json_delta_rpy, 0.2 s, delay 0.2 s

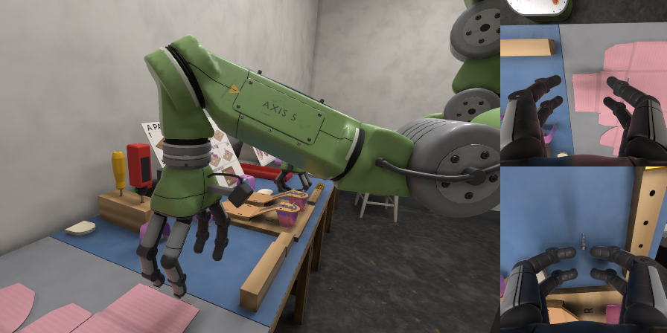R 499 -288 11, 0 0 -100, -100 6 0, 17, tips 18 -17 131, 18 17 131, -18 17 131, -18 -17 131. L 488 323 115, 0 -1 -100, 4 100 -1, 68, tips 19 42 147, 18 -42 147, -18 -42 146, -18 42 147. Base. Camera 287 579 347, 39 -88 -26, -91 -42 4

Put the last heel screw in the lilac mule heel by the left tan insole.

{"right": {"position": {"x": 0.1, "y": 0.1, "z": -1.7}}}
